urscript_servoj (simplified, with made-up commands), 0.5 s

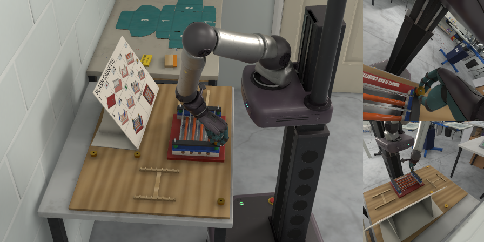R joints -30 63 -33 124 -121 -58 -29, 247 25 101, 0 0 -100, -91 42 0, 13, tips 11 32 123, 24 63 125, 5 58 125, -10 43 56, -22 42 51. Torso joints 800. Base. Camera 482 1424 1345, -6 -77 -63, -100 9 -1
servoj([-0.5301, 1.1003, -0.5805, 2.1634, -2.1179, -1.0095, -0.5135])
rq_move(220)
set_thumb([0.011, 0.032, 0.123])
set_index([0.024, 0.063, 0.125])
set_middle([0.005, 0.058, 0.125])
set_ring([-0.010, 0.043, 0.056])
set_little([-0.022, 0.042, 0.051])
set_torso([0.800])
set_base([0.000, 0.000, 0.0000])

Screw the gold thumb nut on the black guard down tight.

servoj([-0.4748, 1.1010, -0.5814, 2.1802, -2.0591, -1.0252, -0.4798])
rq_move(255)
set_thumb([0.030, 0.063, 0.109])
set_index([0.020, 0.044, 0.118])
set_middle([0.006, 0.048, 0.120])
set_ring([-0.010, 0.043, 0.055])
set_little([-0.021, 0.041, 0.051])
